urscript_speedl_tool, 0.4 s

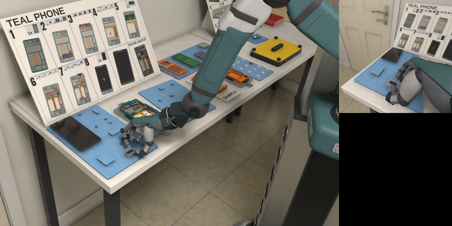R -66 690 774, -38 85 -37, -74 -3 67, 15, tips 17 26 106, 17 68 108, 6 44 74. Base. Camera 1507, 4 58 81, 100 -7 0

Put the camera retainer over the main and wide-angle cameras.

speedl(in_tool([-0.009, 0.000, 0.021, 0.01, 0.00, -0.02]), a=5)
rq_move(216)
set_thumb([0.000, 0.000, 0.000])
set_index([0.000, 0.000, 0.000])
set_middle([0.000, 0.000, 0.000])
set_base([0.000, 0.000, 0.000])
